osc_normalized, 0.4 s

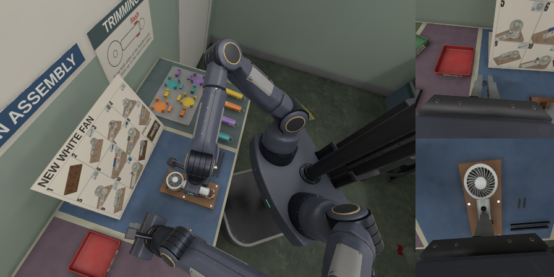R 452 -68 62, 0 0 -100, -54 -84 0, 0. L 677 25 82, 59 -38 -71, -54 -84 0, 10. Base. Camera 537 106 773, -23 -44 -87, -96 27 12

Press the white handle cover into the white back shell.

[0.003, -0.002, -0.019, 0.000, 0.000, 0.000, 1.00, -0.001, -0.002, 0.003, 0.000, 0.000, 0.000, 1.00, 0.000, 0.000, 0.000]
